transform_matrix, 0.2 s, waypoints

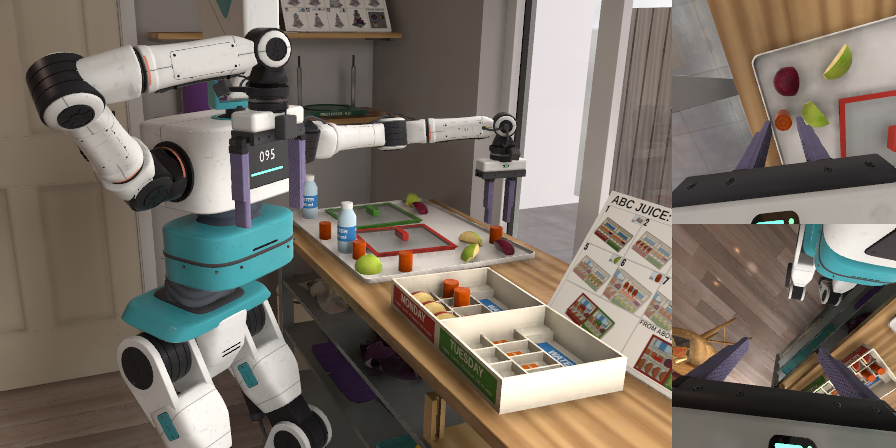R 316 -197 1098, 0 0 -100, 0 100 0, 128. L 393 694 877, 0 0 -100, -64 -76 0, 46. Base. Camera 983 -1017 1394, -53 80 -29, 84 55 0
right matrix: -1.000 0.000 0.000 0.316 0.000 1.000 0.000 -0.197 0.000 0.000 -1.000 1.098; gripper: 0.128
left matrix: 0.765 -0.645 0.002 0.393 -0.645 -0.765 -0.001 0.694 0.002 -0.001 -1.000 0.877; gripper: 0.046
base: 0.000 0.000 0.000

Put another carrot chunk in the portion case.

left matrix: 0.759 -0.651 0.000 0.393 -0.651 -0.759 0.007 0.697 -0.005 -0.006 -1.000 0.868
